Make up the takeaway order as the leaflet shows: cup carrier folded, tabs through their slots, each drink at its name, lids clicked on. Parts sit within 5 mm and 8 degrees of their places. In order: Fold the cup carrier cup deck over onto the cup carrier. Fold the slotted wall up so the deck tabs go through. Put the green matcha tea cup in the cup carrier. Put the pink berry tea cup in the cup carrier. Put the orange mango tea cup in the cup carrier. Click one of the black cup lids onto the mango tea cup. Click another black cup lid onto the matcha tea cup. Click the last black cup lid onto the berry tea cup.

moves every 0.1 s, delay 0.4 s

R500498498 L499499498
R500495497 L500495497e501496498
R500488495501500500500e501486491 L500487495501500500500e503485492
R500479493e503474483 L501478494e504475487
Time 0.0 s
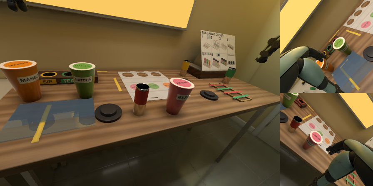C530 R572506301500600500471500596081t513490603i518589604m503590605e621515252 L453499298500600500529500404081t513510603i518411604m503410605e413496235 E481507

R501473493501500500500e502465479 L500472493501500500500e506470487
R501470495501500500500e499459476 L500469495501500500500e508470490
R499475498e499463479 L499475499e506475494
R499480501e500467484 L499481501e504478496
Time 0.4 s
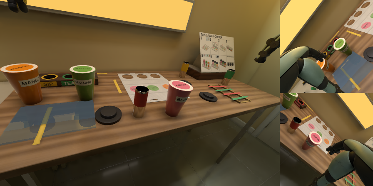C530 R571506302500600500471500596081t513490603i518589604m503590605e621516252 L452499299500600500529501404081t513510603i518411604m503410605e413496233 E481507

R499481501e499467484 L499482502e504478496
R499480500e499467484 L499481500e504479496
R499480499e498467486 L499481498e503480496
R499481499e497466486 L498481499e504480497
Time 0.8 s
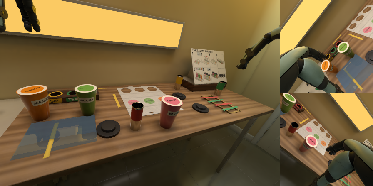C525 R568509311500600501470499595081t513490603i518589604m503590605e618515252 L450501306500600501530501405081t513510603i518411604m503410605e413497236 E481507

R499482500500500500500e495465486 L498482501500500500500e505481499
R499485502e496467488 L498487502e503483500
R498492502499500500500e497474492 L498494503499500500500e500488500
R498498501e498487497 L498500502
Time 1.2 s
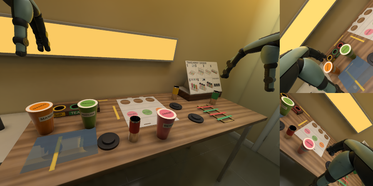C522 R565514319500600501469499595081t513490603i518589604m503590605e615513253 L447507314500600501531501405081t513510603i518411604m503410605e412501241 E481507

hold
hold
L500496498
hold
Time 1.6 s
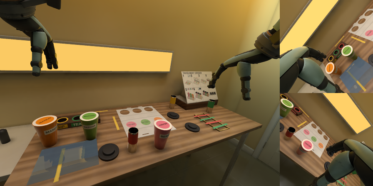C519 R563521327500600500469500595081t513490603i518589604m503590605e612511254 L444514322499600500531500405081t513510603i518411604m503410605e411504246 E481507

B502499501
B507495502
B516489505
B526482508
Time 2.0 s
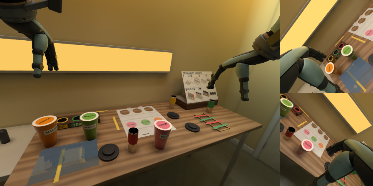C520 R563521327500600499469501595081t513490603i518589604m503590605e612510253 L444514322499600500531500405081t513510603i518411604m503410605e411504245 E481507

B534476511
B541472513
L502498501500500500500 B547469515
B551466516
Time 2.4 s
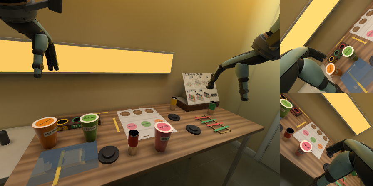C519 R562521328500600500469500595081t513490603i518589604m503590605e612510254 L444514322500600501531501405081t513510603i518411604m503410605e412504247 E481507

B553464517
B554463517
B554463517
B552465516
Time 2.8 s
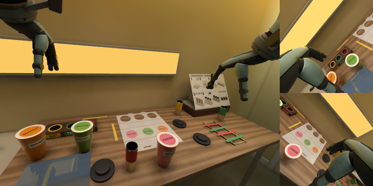C519 R563521327500600500469500595081t513490603i518589604m503590605e611510250 L444514322500600500531500405081t513510603i518411604m503410605e411504244 E481507

B547468515
B542471514
B536476511
B528481509
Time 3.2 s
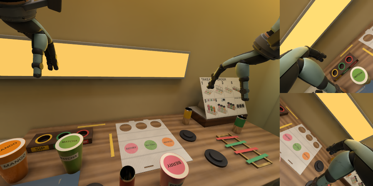C520 R563521327500600500469500595081t513490603i518589604m503590605e611510249 L444514322500600500531500405081t513510603i518411604m503410605e410504243 E481507

B519487506
B510493503
R499497495
hold
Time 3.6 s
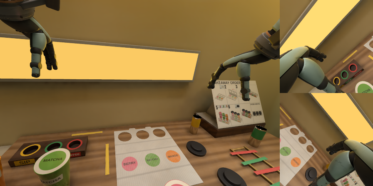C520 R562521326500600499469501595081t513490603i518589604m503590605e611510250 L444514321500600500531500405081t513510603i518411604m503410605e410503242 E481507

hold
hold
hold
hold
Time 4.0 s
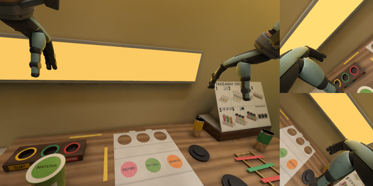C520 R563521326500600500469500595081t513490603i518589604m503590605e612510252 L444513321500600500531500405081t513510603i518411604m503410605e411503244 E481507

hold
hold
hold
hold
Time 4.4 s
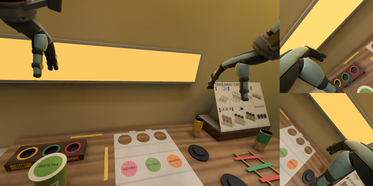C520 R563521327500600500469500595081t513490603i518589604m503590605e612510254 L444514322500600500531500405081t513510603i518411604m503410605e411504246 E481507

E500509
E502532
E504561
E505582
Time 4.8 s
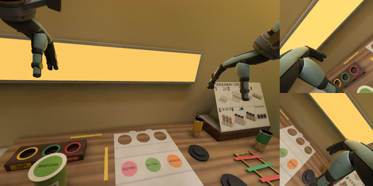C519 R563521327500600500469500595081t513490603i518589604m503590605e612510254 L444514322500600500531500405081t513510603i518411604m503410605e411504246 E481507

E505583
E503561
hold
hold
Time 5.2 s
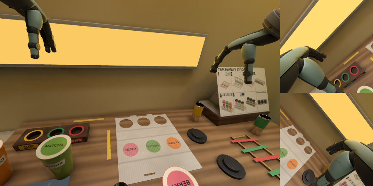C529 R563517327500600500470500595081t513490603i518589604m503590605e612506253 L444510323500600500530500405081t513510603i518411604m503410605e411500247 E482516

hold
hold
hold
hold
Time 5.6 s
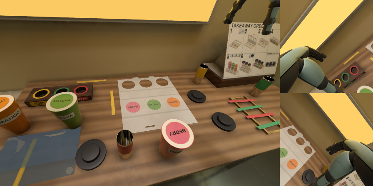C543 R564512328500600500471500596081t513490603i518589604m503590605e612501254 L445504326500600500529500404081t513510603i518411604m503410605e411494250 E483530

hold
Lt500502499i500498499
Lt500507497i500491496m500495498
Lt498514492i500485491m500487492
Lt500517489i500483489m500485490
Lt498513490i500486489m500485489
Lt499508492i500491491m500490492
Lm500494495
Li500497496
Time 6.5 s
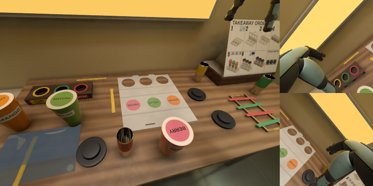C544 R564511328500600500471500596081t513490603i518589604m503590605e612500254 L445504326500600500529500404081t512517600i518404601m503405603e411494250 E483531

Lt502501499
Rm500498500 Li500499499
Ri498500500m500483498
Ri496500500m500460486
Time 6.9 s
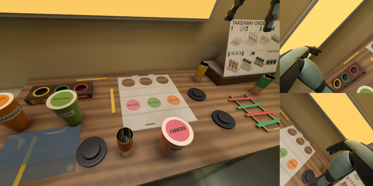C544 R564511328500600500471500596081t513490603i518589604m503590605e612500254 L445504326500600500529500404081t511530590i518392592m503390591e411494250 E483531

Ri496500500m501453466
Ri497500500m502467462
Rm502486472
Rm501497488
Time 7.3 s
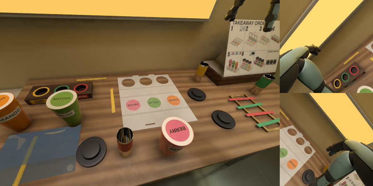C544 R564511328500600500471500596081t513490603i517589604m503578604e612500254 L445504326500600500529500404081t513531589i518390590m503389591e411494250 E483531

Rm500499496
R500499498t500501500i500499500 Lt500499501i500502501m500501501
R505513502500501500500t500506501i500494501m500500499 L508505497500505500500t500496504i500506504m500505504
R512534507501502500500t500509499i500489497 L520513496500512500500t500496504i500505504
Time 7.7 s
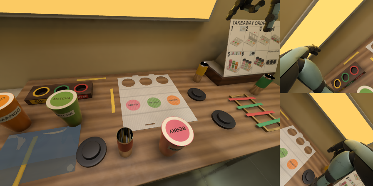C544 R564511328500600500471500596061t513490603i513589604m505537565e612500254 L445504326500600500529500404081t513531589i518390590m503389591e411494250 E483531

R517546510501503500500t500512494i500485489e527540515 L527518496500517500500t500496503m500505504
R516548511501503500500t500513488i500487487e519528504 L529519497500518500500t500497502i500503503m500505504
R513547512501502500500t500511488i500490490 L529518496500517499500t500498502i500504504m500505504
R511546514501502500500t500511492i500490496 L527518494500517499500t500498502i500504503
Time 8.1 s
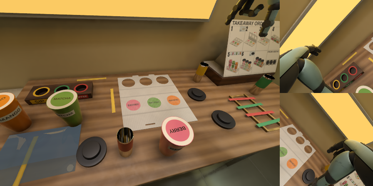C544 R566516330500600500472500596055t513493604i513584605m505536563e614502255 L448506325500600500524500403081t513529591i518393592m503392593e411495251 E483531

R504544520t500510497i500497500 L527518493500517499500t500498502
R498541528500502499500t500507498i501494498m500500499 L527519496500517499500t500497502
R491535535501503500500t500502499i500497500m499500500 L528519498500517499500t500498501i500503502m500502501
R484528540t500501500m500500501 L528519497500518499500t500502498i501500500m500499500
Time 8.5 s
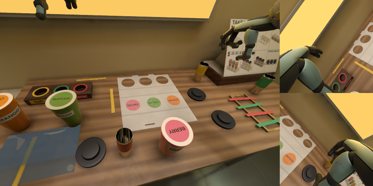C544 R572538336499600502475498597030t513509593i513567592m505537562e621514256 L461515324499600500498500400081t513525594i518397596m503398598e408499254 E483531

R479521542t501501500i500500501m500500501e487555561 L528519495500518499500t500501500i500499500m500499500
R475516542501501500500i500497499m501500500 L527518495500517500500t500499501i500499499
R472513541t500499500i500501500 L527518494500517500500
R472513542t500501500i500501500 L527518494500517499500
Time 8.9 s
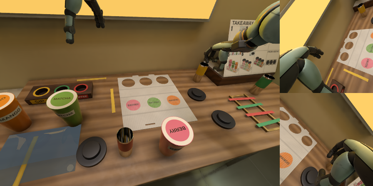C544 R570555349499600502478498597019t513516590i514561591m505537562e623522266 L473524323500600501472501404081t513523596i518400598m503400599e409505259 E483531

R472514542 L528518495500517499500
R473514542t500501500m499500500 L528519496500517499500
R474515542 L528519496500517499500
R474516542 L528518495500517500500
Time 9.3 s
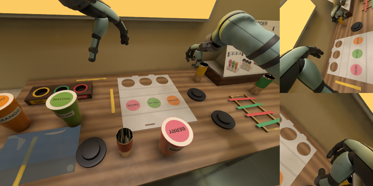C544 R559563368499600502478498598019t514517591i514560591m506537563e614542290 L486533321500600501447500415081t513522597i518400597m503399599e412512265 E483531

R477521538 L528518495500517500500
R481529532 L528519495500517499500
R487536525 L529520495501517499500
R492541518 L531522495501516499500
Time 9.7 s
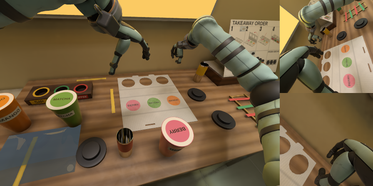C544 R548569387499600502478498598018t514518591i514561591m505536562e597550305 L499542320501600500427501432081t513522597i518400597m503399599e417520272 E483531

R496544512 L531527495500515500500
R498544510500501500500 L529533495500514500500
R499532506 L522538496500513499500
L513541497501512499500
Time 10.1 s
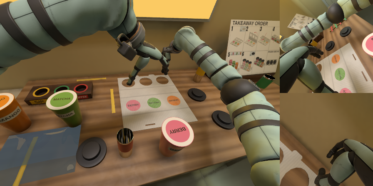C544 R540583401499600503478497598018t514518591i514561591m505536562e580555312 L512551319501600500412501453081t513522597i518400597m503399599e426528278 E483531

L507543497501509499500
R500498497 L502543498500505500500
L500542498500502500500
L500542499
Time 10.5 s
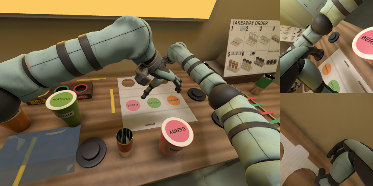C544 R539599405500600502479498598018t514518591i514561591m505536562e573562313 L523567317501600500404501472081t513522597i518400597m503399599e436540281 E483531

L499530499
hold
L499500498
hold
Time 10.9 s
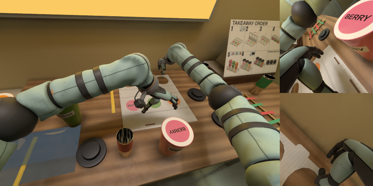C544 R539599405499600503479497598018t514518591i514561591m505536562e574562313 L525587317501600500402501479081t513522597i518400597m503399599e437554282 E483531

hold
R499498498
hold
R498496496 L499497498
